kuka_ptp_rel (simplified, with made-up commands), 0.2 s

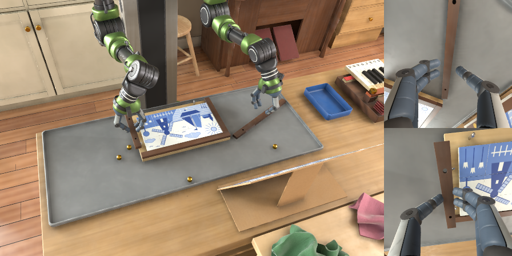R joints -8 1 101 -37 -105 -91, 464 -225 833, 0 6 -100, 1 100 6, 16, tips 0 -16 145, 12 17 146, -12 17 146. L joints 5 -1 103 -12 -66 -161, 515 279 832, -3 -1 -100, 92 38 -3, 30, tips 0 24 145, 12 -23 146, -12 -23 147. Torso joints 657. Base. Camera 1275 -333 1704, -63 26 -73, 35 94 4

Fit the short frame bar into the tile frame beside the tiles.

R: PTP_REL {A1 -1.35, A2 0.28, A3 -1.05, A4 0.15, A5 -0.19, A6 1.58}
R: GRIP(0.9)
L: GRIP(30.2)
